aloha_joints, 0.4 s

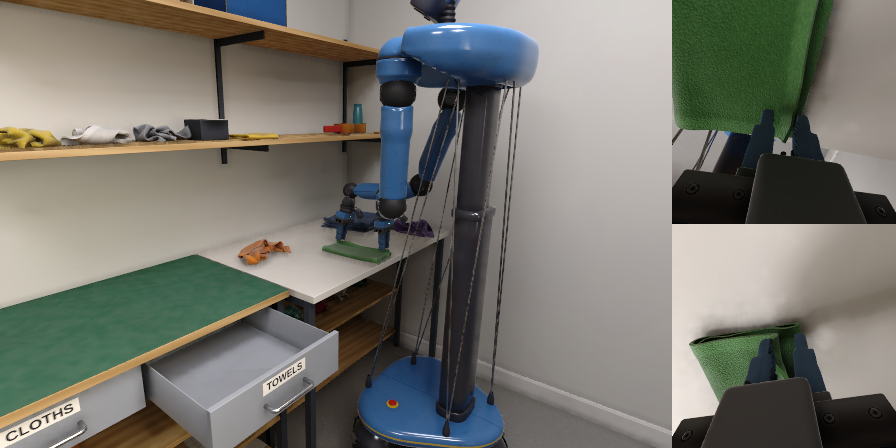R joints -16 11 78 7 -78 14, 513 -62 845, 14 16 -98, 4 -99 -15, 22. L joints -54 -2 93 1 -90 57, 281 -69 844, 0 -3 -100, 5 -100 3, 22. Torso joints 796. Base. Camera -592 1381 1383, 60 -76 -25, -79 -62 1
[-0.944, -0.033, 1.630, 0.020, -1.577, 0.991, 0.23, -0.286, 0.185, 1.354, 0.116, -1.363, 0.238, 0.23, 0.796, 0.000, 0.000, 0.000]

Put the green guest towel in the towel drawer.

[-0.937, -0.039, 1.651, 0.007, -1.613, 0.984, 0.60, -0.314, 0.212, 1.338, 0.109, -1.417, 0.263, 0.59, 0.796, 0.000, 0.000, 0.000]
